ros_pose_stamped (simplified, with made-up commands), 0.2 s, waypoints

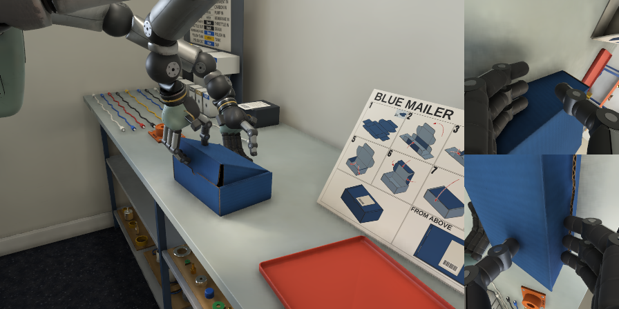R 466 52 911, 32 17 -93, -94 -10 -34, 48, tips 0 -35 145, 23 33 146, 0 31 147, -23 29 146. L 630 57 857, 1 -74 -67, 26 -65 72, 30, tips 0 24 145, 23 -23 147, 0 -23 147, -23 -23 147. Base. Camera 142 -783 1265, 43 82 -39, 89 -46 0
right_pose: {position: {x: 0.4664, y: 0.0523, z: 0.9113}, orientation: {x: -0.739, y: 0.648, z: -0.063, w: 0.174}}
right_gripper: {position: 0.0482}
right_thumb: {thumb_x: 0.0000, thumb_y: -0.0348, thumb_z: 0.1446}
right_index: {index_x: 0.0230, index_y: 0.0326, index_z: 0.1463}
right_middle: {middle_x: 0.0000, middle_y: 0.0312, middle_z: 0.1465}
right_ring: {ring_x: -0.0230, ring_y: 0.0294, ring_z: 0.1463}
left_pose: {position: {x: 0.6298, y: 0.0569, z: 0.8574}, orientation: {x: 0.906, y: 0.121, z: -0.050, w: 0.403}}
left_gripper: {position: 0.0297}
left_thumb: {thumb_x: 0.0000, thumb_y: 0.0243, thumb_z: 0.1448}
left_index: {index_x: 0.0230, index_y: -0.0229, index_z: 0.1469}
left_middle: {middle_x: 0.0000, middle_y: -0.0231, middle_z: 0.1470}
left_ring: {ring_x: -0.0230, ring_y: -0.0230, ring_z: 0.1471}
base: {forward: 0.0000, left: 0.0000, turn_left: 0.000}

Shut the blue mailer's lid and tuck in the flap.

right_pose: {position: {x: 0.4568, y: 0.0523, z: 0.9041}, orientation: {x: -0.742, y: 0.661, z: -0.029, w: 0.104}}
right_gripper: {position: 0.0304}
right_thumb: {thumb_x: 0.0000, thumb_y: -0.0295, thumb_z: 0.1439}
right_index: {index_x: 0.0230, index_y: 0.0298, index_z: 0.1460}
right_middle: {middle_x: 0.0000, middle_y: 0.0294, middle_z: 0.1464}
right_ring: {ring_x: -0.0230, ring_y: 0.0276, ring_z: 0.1459}
left_pose: {position: {x: 0.6303, y: 0.0581, z: 0.8573}, orientation: {x: 0.906, y: 0.122, z: -0.050, w: 0.403}}
left_gripper: {position: 0.0295}
left_thumb: {thumb_x: 0.0000, thumb_y: 0.0247, thumb_z: 0.1449}
left_index: {index_x: 0.0230, index_y: -0.0227, index_z: 0.1470}
left_middle: {middle_x: 0.0000, middle_y: -0.0230, middle_z: 0.1471}
left_ring: {ring_x: -0.0230, ring_y: -0.0222, ring_z: 0.1462}
base: {forward: 0.0008, left: 0.0000, turn_left: 0.000}
